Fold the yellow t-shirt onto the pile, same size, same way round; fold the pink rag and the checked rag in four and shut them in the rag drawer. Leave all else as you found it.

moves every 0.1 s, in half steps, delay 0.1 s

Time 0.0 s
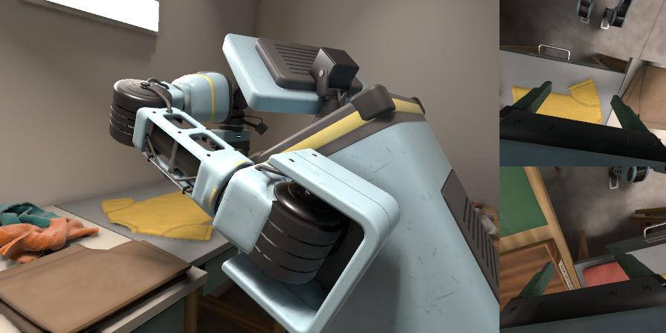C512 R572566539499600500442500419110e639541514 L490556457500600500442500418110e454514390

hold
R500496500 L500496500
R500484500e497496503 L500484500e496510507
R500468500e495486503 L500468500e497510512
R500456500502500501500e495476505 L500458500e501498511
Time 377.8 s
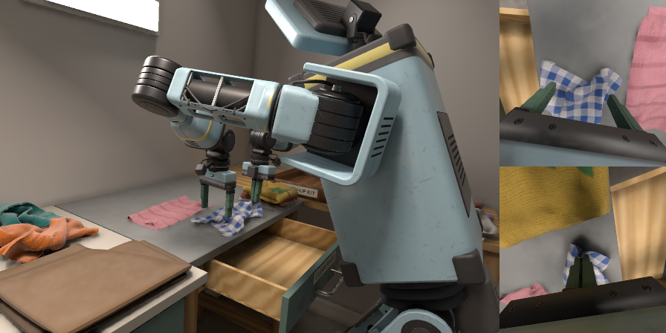C512 R510589518494599491580499440003e574525569 L480588481500600500426500567096e456501415

L501500498500500500494
L502502492500502500500
L502504484500506500494
L504506476500508500500
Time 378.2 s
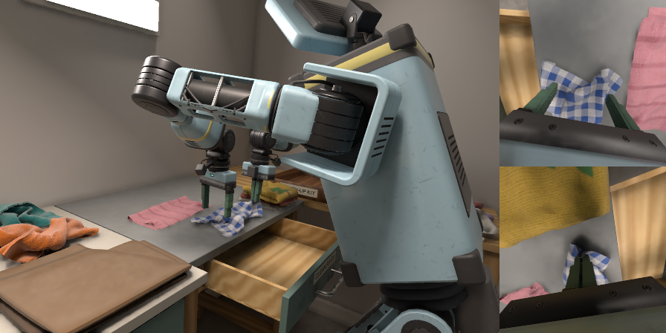C512 R510589518494599491580499440003e574525569 L481588480500600500426500568090e456501415

L505510474500508500494e496496484
L510514480500510500500
L510516484500510500494
L512520487500510500500
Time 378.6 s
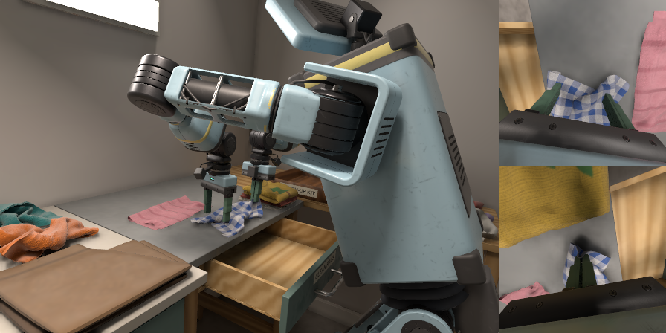C512 R510589518494599491580500440003e574524569 L482590476500600500431500572078e455501412

L511522490500510500494
L510522492501508498500
L508518494500506500494
L503510497
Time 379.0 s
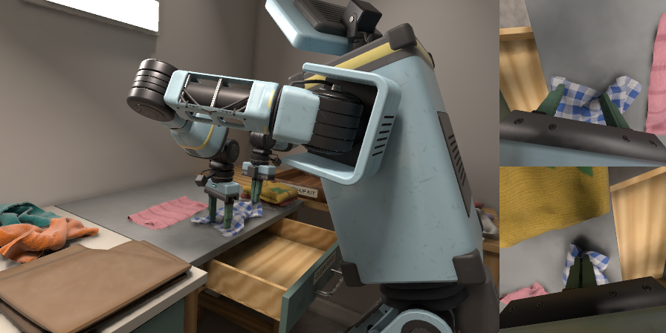C512 R510589518494599491580499440003e574525569 L484595473500600500436500577066e455504412

L502504499500502500494
L500502500
L500500500500500500494
hold
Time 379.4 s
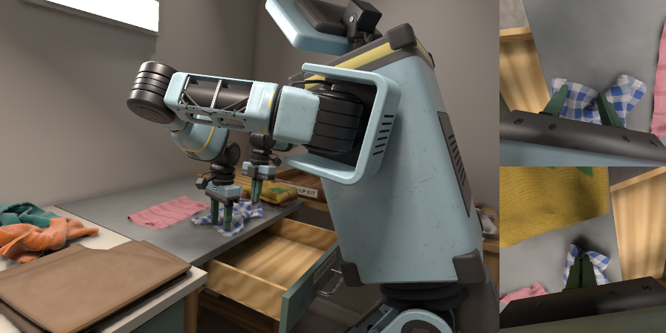C512 R510589518494599491580499440003e574525569 L485596473500600500438500578054e455505412

L500502500500500500494
hold
L500504500500500500494
L500504500
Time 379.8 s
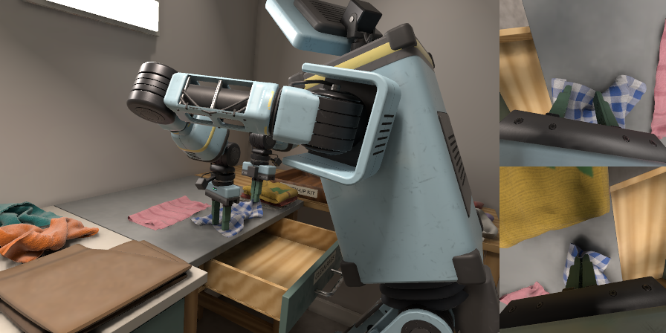C512 R510589518494599491580499440003e574525569 L485596473500600500438500578042e455505412

L500504500500500500494
L500504500
L500504500500500500494
L500504500
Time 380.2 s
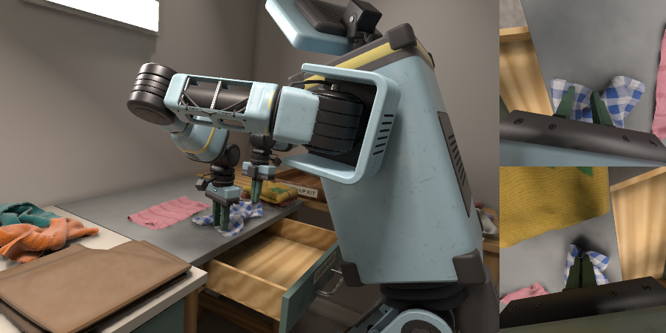C512 R510589518494599491580499440003e574525569 L485597473500600500438500578030e455505412

L500504500
hold
L500502500
hold
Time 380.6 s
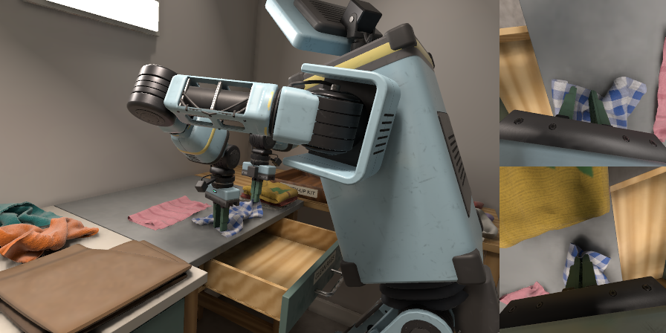C512 R510589518494599491580499440003e574525569 L485598473500600500437500578024e455506413

hold
L500500500500500500497
L499502496500498500496
L498502491500496500509
L498502485500494500500
L497504481500492500500
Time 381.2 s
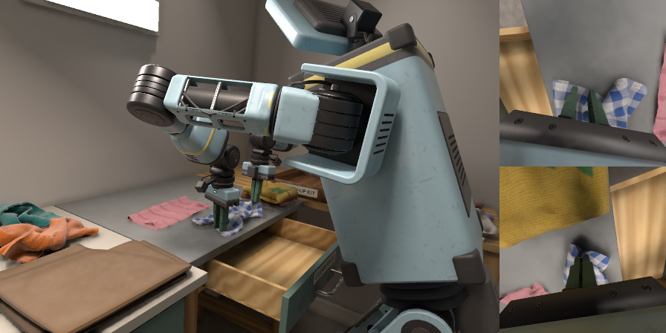C512 R510589518494599491580499440003e574525569 L485598472500600500436500577022e454506412

L497504481500492500500
L497504479500492500500
L496504476500490500500
L496504476500490500500
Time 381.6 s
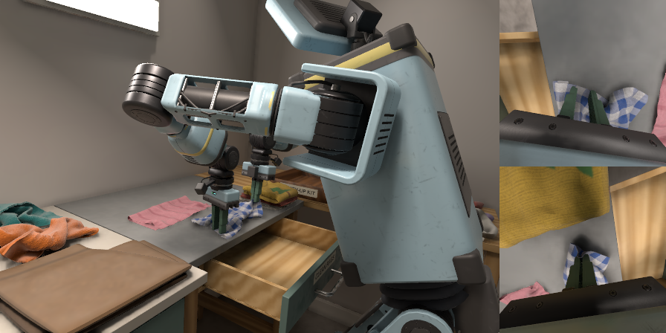C512 R510589518494599491580499440003e574525569 L484598468500600500432500573022e453506408

L497504479500492500500
L497504479500492500500
L499504481500494500500
L498504485498494499500
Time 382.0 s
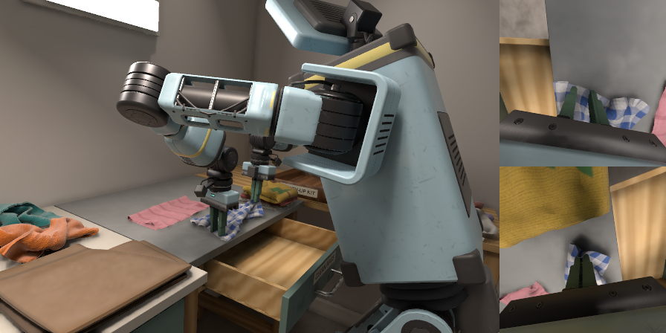C512 R510589518494599491580499440003e574525569 L484598464500600501427500569022e453506403

L498504491
L499504496
hold
hold
L499488498500500500518
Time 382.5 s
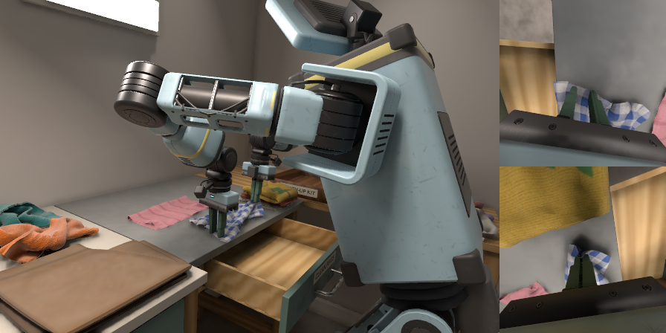C512 R510589518494599491580499440003e574525569 L483598462500600500425500567022e452506402

L498474501
L493464511
L487462517499498502500
L480468528499496502500
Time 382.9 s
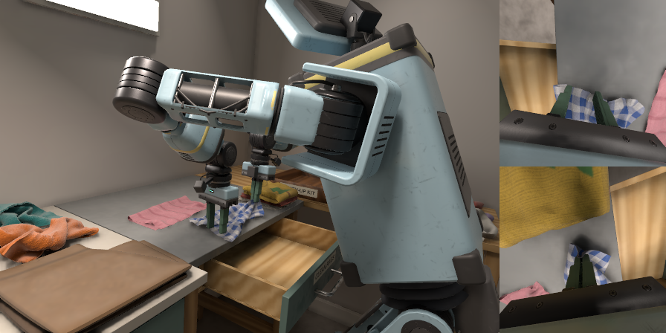C512 R510589518494599491580499440003e574525569 L483593462500600500425500567040e452503401

L476482535500496500500
L474494534
L480502530
L490504516e503496513
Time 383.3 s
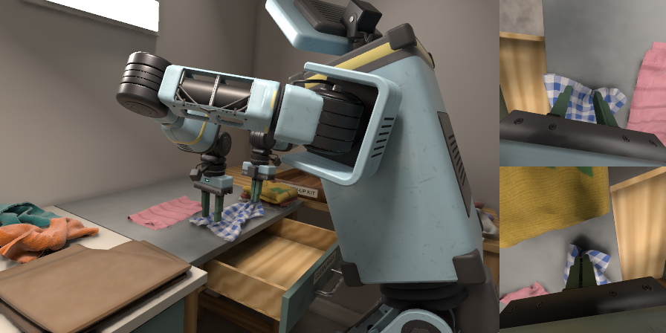C512 R510589518494599491580499440003e574525569 L478589469500600500424500565040e453502404

L497502505e503494511
Le500498500
hold
hold
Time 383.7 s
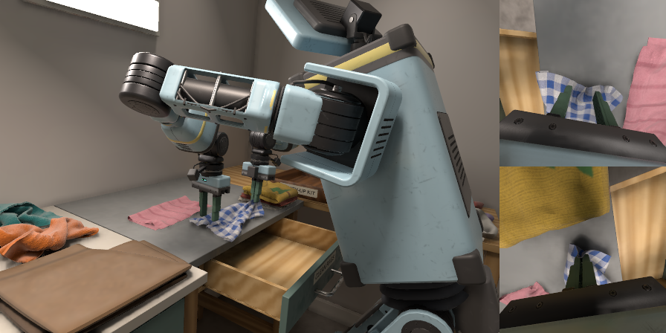C512 R510589518494599491580499440003e574525569 L477589471500600500424500565040e453501405

hold
L504506501500500500508
L508512502
L510516503500502500500
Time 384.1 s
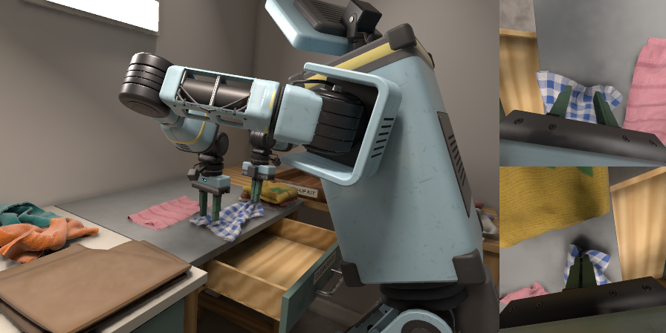C512 R510589518494599491580499440003e574525569 L477590471500600500424500565048e453502406

L508520502
L506522502
L504522501
L502520501
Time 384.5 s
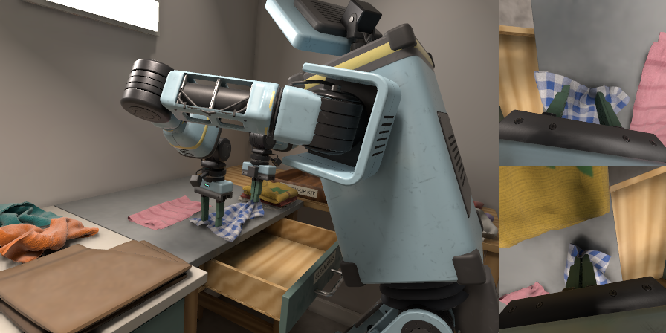C512 R510589518494599491580499440003e574525569 L479594471500600500424500565048e453504407

L502516501
L500508500
hold
hold
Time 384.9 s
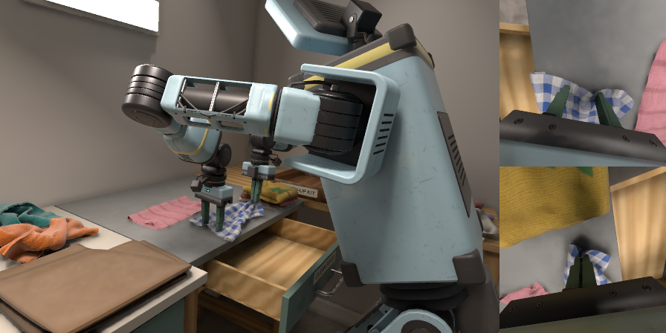C512 R510589518494599491580499440003e574525569 L479597472500600500424500565048e453506408

L500502500
L500504500
L500506500
L500506500
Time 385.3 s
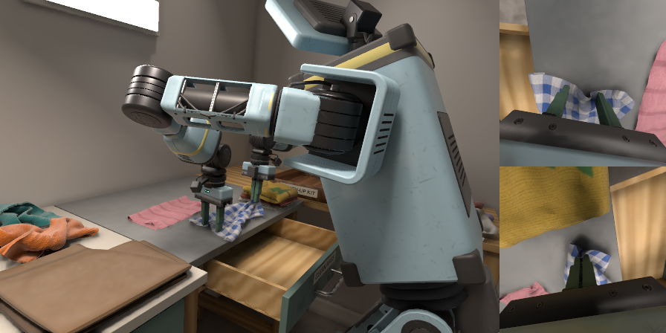C512 R510589518494599491580499440003e574525569 L479598472500600500424500565048e453507408

L500506500
L500506500
hold
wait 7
L500504500500500500494
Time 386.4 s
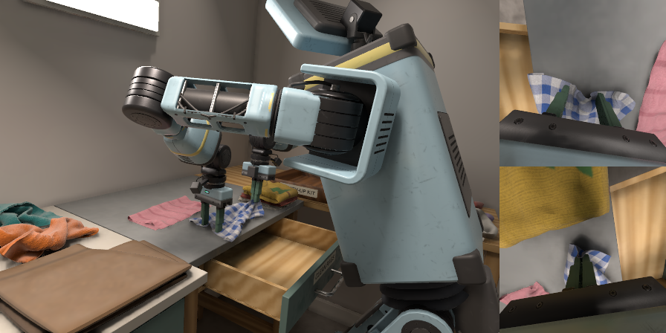C512 R510589517494599491580499440003e574525569 L479598472500600500424500565048e453507408

hold
L501506498500500500494
hold
L501504498500500500494
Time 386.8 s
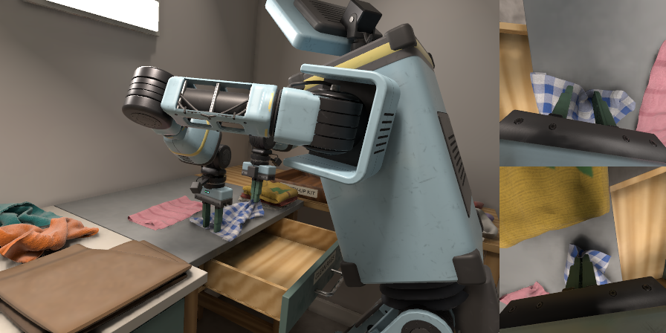C512 R510589518494599491580499440003e574525569 L479598472500600500424500565036e453507409

hold
L500506500498500499494
hold
L501506498500500500494
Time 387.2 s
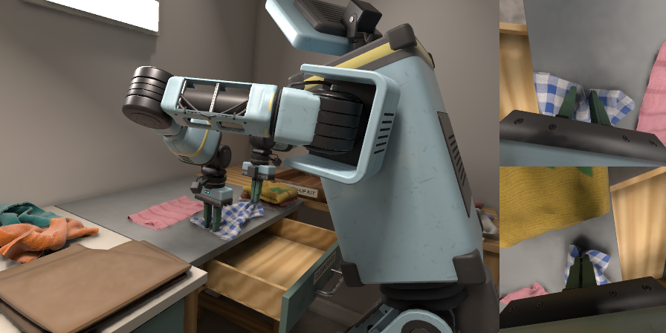C512 R510589518494599491580499440003e574525569 L479598472500600500424500565024e453507409

hold
L501506498500500500494
hold
L501506498500500500496
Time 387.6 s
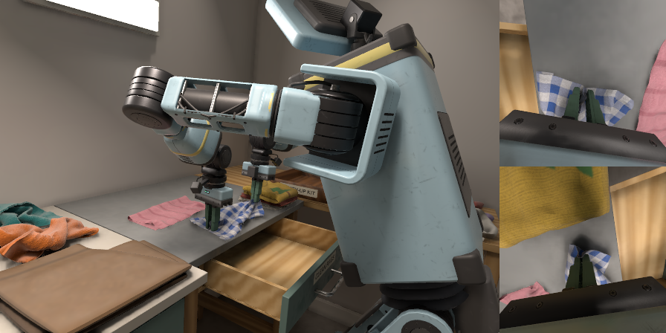C512 R510589518494599491580499440003e574525569 L479598472500600500424500565013e453507409

hold
L501504498498500499497
hold
L500506500
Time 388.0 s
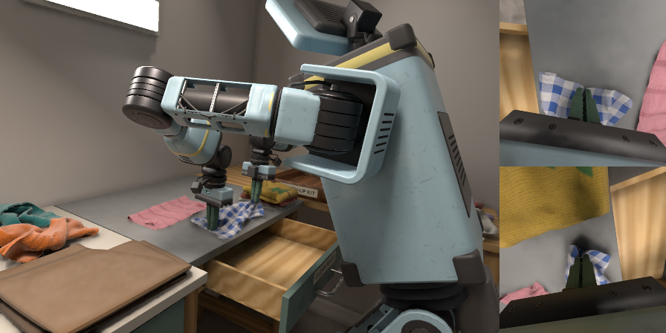C512 R510589518494599491580499440003e574525569 L479598472500600500424500565003e454507409

hold
L500506500500500500497
hold
hold
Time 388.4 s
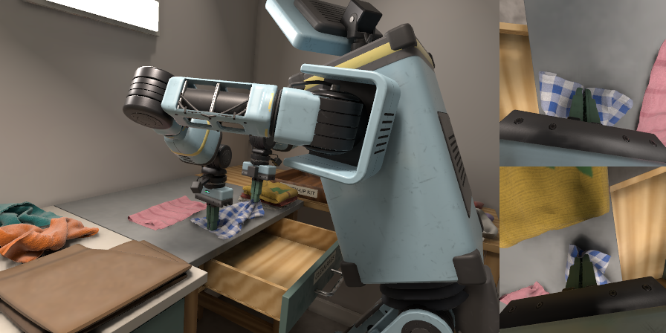C512 R510589517494599491580500440003e574525569 L479598472499600500424500565003e454507409

L501506498500500500504
hold
hold
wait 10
R500498500501498498500 L501496498
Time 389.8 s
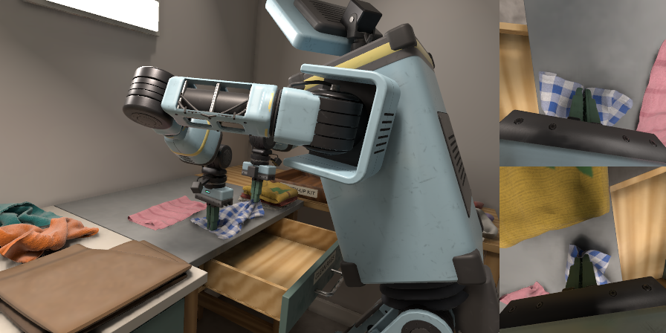C512 R510589518494599491580499440003e574525569 L479598472499600500424500565003e454507409

R500494500 L499486498501498498500
R500490500503498497500 L499476498501496498500
R501488498505498497500 L501470498500494500500
R503486497507498498500 L501464498500494500500
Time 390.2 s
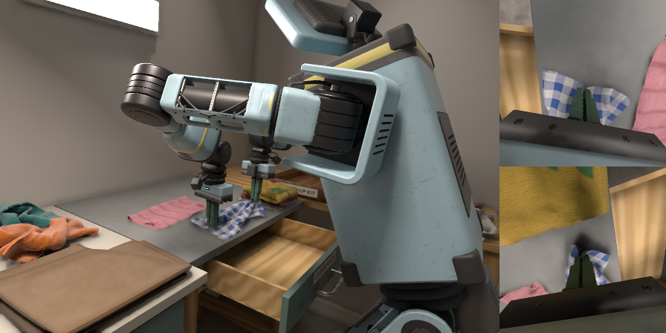C512 R510587517496600493580499441003e574524569 L479594471500600500423500564003e453506407

R503484497505498497500 L501462496500494500500
R503480497505498495500 L502458494500494500500
R503476495505496495500 L502456494501494498500
R503472495505496495500 L502456492501494498500e503470488
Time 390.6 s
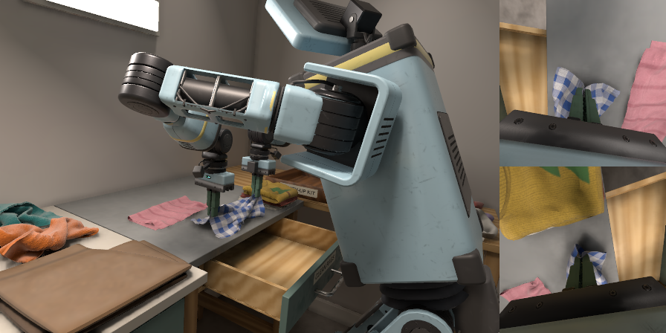C512 R510583517498600497581500442003e571521568 L479586470500600500420500560003e453501405

R503470495505498497500 L504454493498494499500
R506466493 L505454491
R506464491e496474499 L505454491
R506462491 L505456489
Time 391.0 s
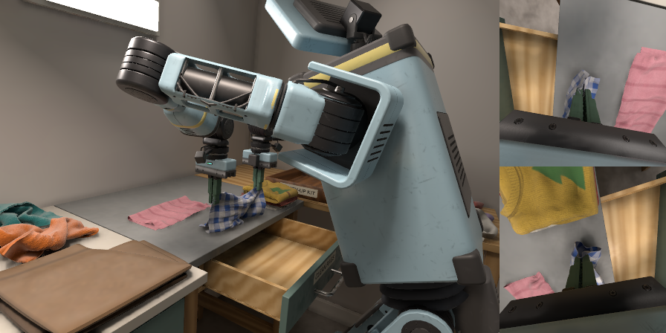C512 R511576515500600500582500443003e569518567 L480576468500600500418501558003e454495402

R507460489 L506458487
R507458489 L506460487
R507458489 L505460489
R507460489 L507466489
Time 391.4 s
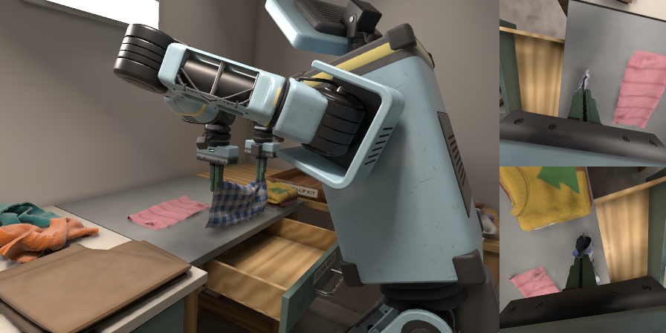C512 R513568513500600500582500443003e569513567 L481567466500600500418501558003e454491398

R508464492 L507470489
R506470493 L505476491
R504476493 L504480493
R503486495 L503488497
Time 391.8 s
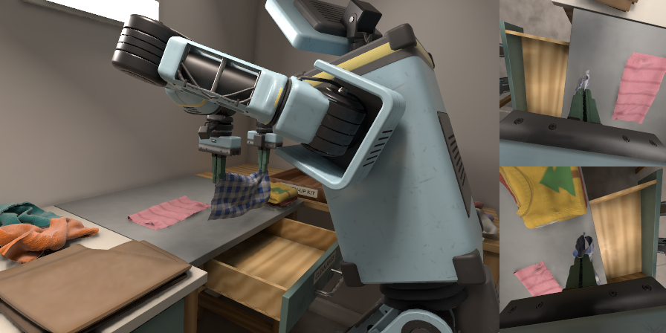C512 R514560511500600500582500443003e569509567 L482560464500600500418501558003e455488395

hold
L500500500
hold
hold
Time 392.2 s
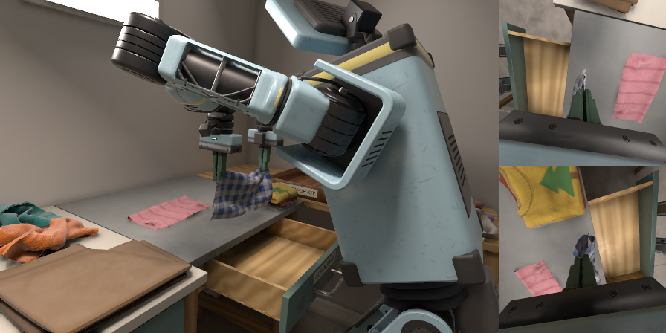C512 R515559511500600500582500443003e568508567 L483559463500600499418501558003e455487394

hold
hold
hold
hold
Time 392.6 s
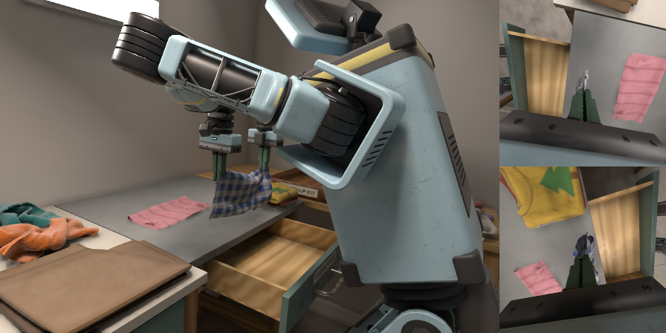C512 R515559511500600500582500443003e568508567 L483559463500600499418501558003e455487394

hold
hold
hold
hold
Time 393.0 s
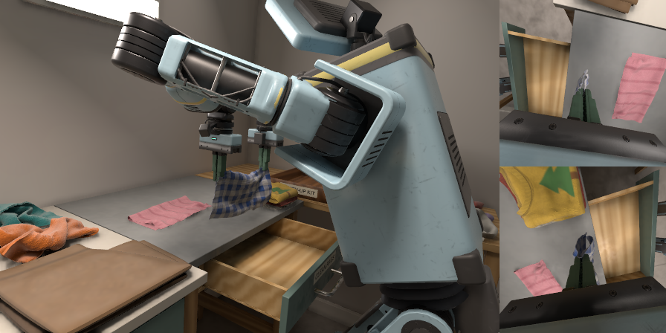C512 R515559511500600500582500443003e568508567 L483559463500600499418501558003e455487394

hold
hold
hold
hold
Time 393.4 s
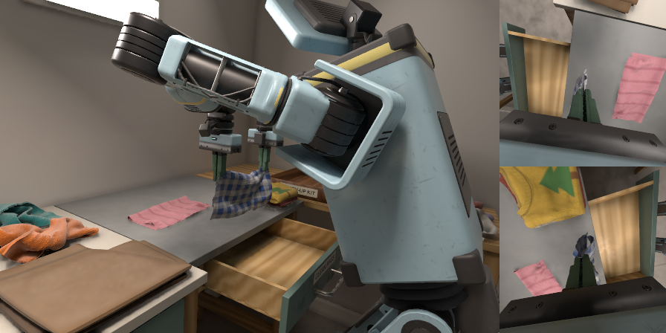C512 R515559511500600500582500443003e569508567 L483559463500600499418501558003e455487394

hold
hold
R503502497 L503504495
R506504491 L506508491e501496496
R509508488 L509510488
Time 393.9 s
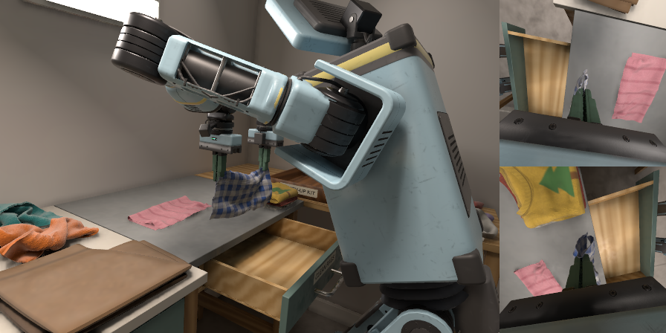C512 R515559511500600500582500443003e568508567 L483560463500600499418501558003e455487394

R512508487 L512508487502500501500
R512508487e499496498 L512510487
R514510485 L512514485
R514512485 L513516483
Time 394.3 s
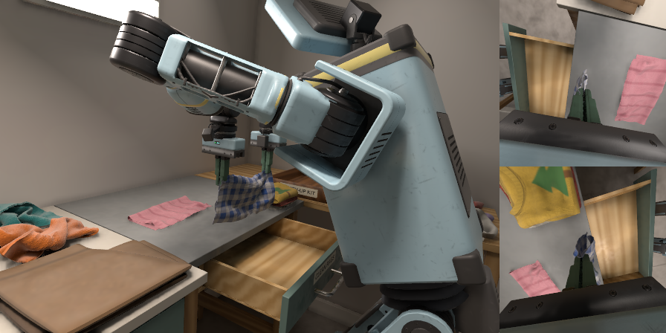C512 R517561508500600500582500443003e568509567 L485562460500600500419500558003e455487392

R514516485 L515520483
R512514485 L514520485500498500500
R512516485 L514522485
R515518483501500498500 L515524483
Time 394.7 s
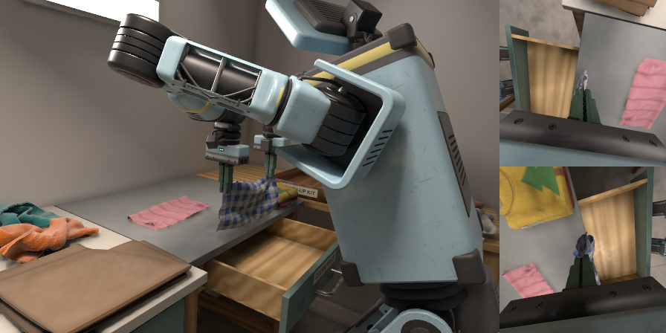C512 R520564505500600500582500443003e567510567 L488566457500600500418500557003e455488391

R515520483499502498500 L515526483499500498500
R515522483497500497500 L515530481497500495500
R517524484497500495500 L515532483
R515526483 L514534485499500498500
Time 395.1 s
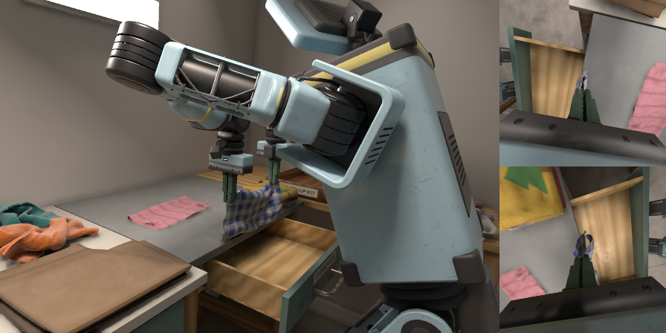C512 R523568501501600499582498442003e566513566 L492572453502600499418502557003e454492391

R510528484497500497500 L512534487497500495500
R505528491495500495500 L505532491496500493500e497516503
R496528499492500490500 L497532497492500492500
R486530507491500487500 L486530505490500489500
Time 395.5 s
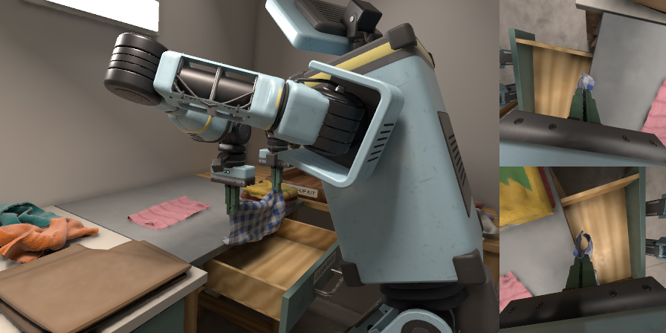C512 R526574498505600497582494442003e565517565 L494579450505600497418506557003e453496391

R476530514490500485500 L478528511490500485500
R471530517488500484500 L474526514490500483500
R470526519490500485500 L475522516490500485500
R472524519489500487500e490512491 L477518517489500487500
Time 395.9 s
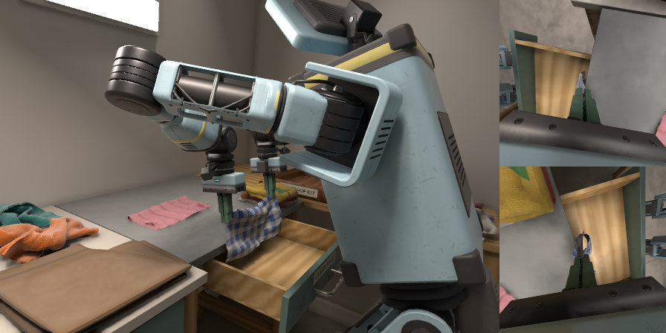C512 R521580501516598489580481443003e564522564 L490585452516598490420519556003e452501393

R472524521489500487500 L477516517489500487500
R472522521489500487500 L477516517490500485500
R472522521492500485500 L477516517492500485500
R470518521491500487500 L475512516491500487500
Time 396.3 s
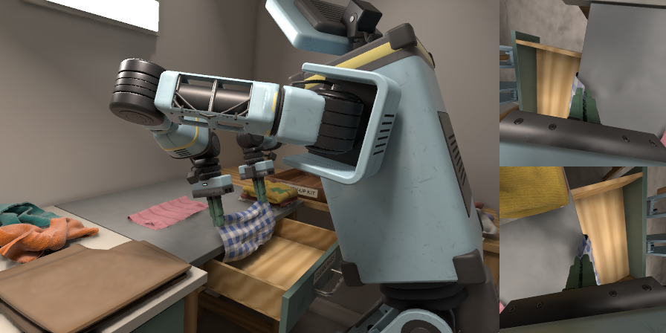C512 R515586505526595481577467445003e562525562 L485589456526595482422532554003e452506398

R472518521491500487500 L475510516491500487500
R472518521492500490500 L476510519492500490500
R470516521494500490500 L476512519492500490500
R472514519494500492500 L474510518492500492500e505512528
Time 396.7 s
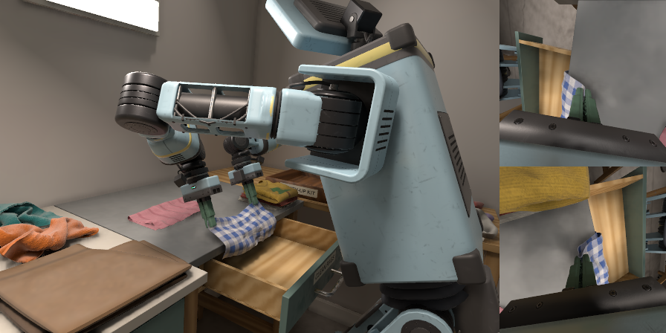C512 R509590509535590475574457448003e558529558 L479591460535590476426543552003e452511403

R472514519494500492500 L474510518494500492500e506512531
R474514520494500492500 L474508518494500492500e507514529
R474510520494500492500 L475508516494500492500
R474512518496500493500 L477508515494500492500
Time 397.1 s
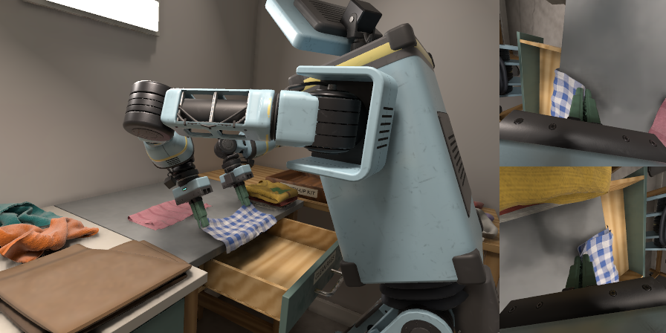C512 R502592514541586471571450450003e553531553 L474593464541587472429550550003e454514409

R474508518495500495500 L477506517495500495500
R476508519497500495500 L477506517497500497500
R477508517 L479504515499500498500
R477506515501498498500 L479502515
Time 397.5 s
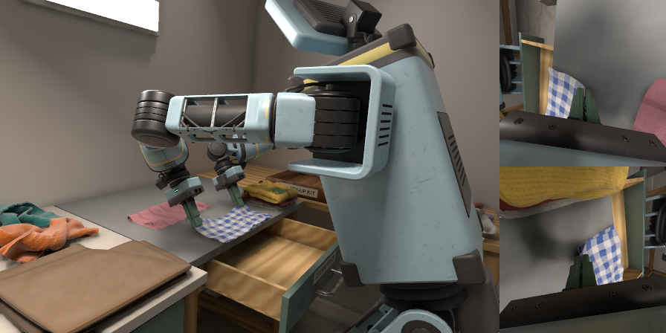C512 R497594518545583468568444452003e547533547 L469595467545584469432555548003e455518415

R480506513 L482504514499500498500
R482504514499500498500 L484504512
R484504514 L484504512
R485502510 L485502510
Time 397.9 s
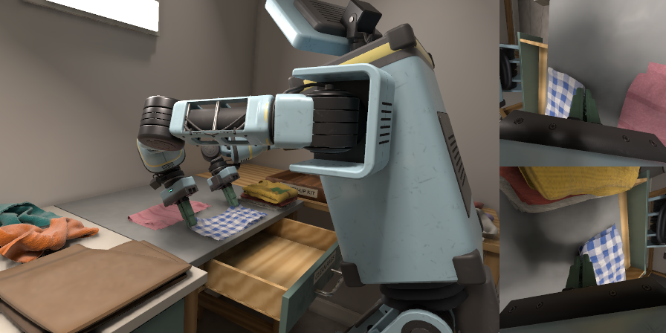C512 R493595521547582467567443453003e542533541 L465595470547582468433557547003e457520419

R490502508500500500500 L488502507498500499500
R493502504 L493500504
hold
R500500500 L500500500
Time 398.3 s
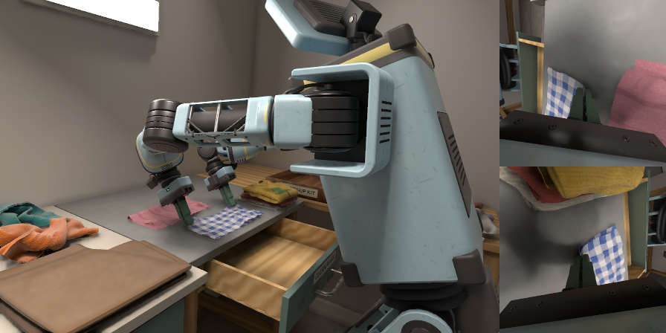C512 R490596522547582467567443453003e540533537 L462596472547582467433557547003e458521422

hold
L500500500501500498500
hold
R500500500500500500514 L500500500500500500513
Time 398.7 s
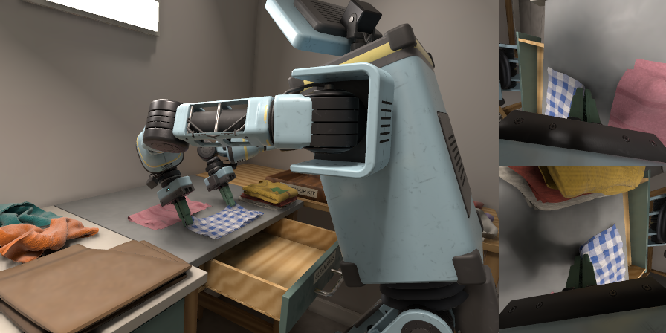C512 R490596522547582467567443453003e540533537 L462596472547582467433557547003e458522422

R500496500 L500498500
R500492500 L500494500
L498496499
R499498502 L496498499
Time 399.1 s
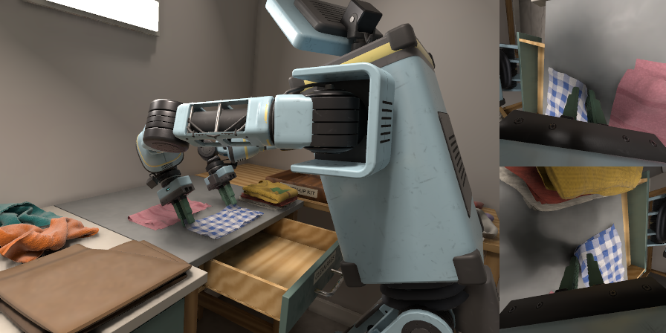C512 R490595522547582467567443453017e540533538 L462595472547582467433557547016e458521422

R504498507 L495498495
R508498515 L494498492
R511498520 L489500489e497492495
R516498525 L486500484
